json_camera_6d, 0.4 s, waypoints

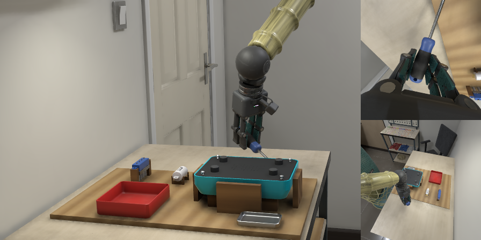R 183 48 1616, 0 84 54, -86 28 -43, 32. Base. Camera 1339, -4 -98 -20
{"arm": {"position": [0.183, 0.048, 1.616], "rotation": [0.513, 0.468, -0.719, -0.858, 0.275, -0.433], "gripper": 0.032}, "base": [0.000, 0.000, 0.000]}

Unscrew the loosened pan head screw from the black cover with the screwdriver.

{"arm": {"position": [0.206, 0.017, 1.614], "rotation": [0.141, 0.691, -0.709, -0.985, 0.171, -0.030], "gripper": 0.022}, "base": [0.001, 0.000, 0.000]}
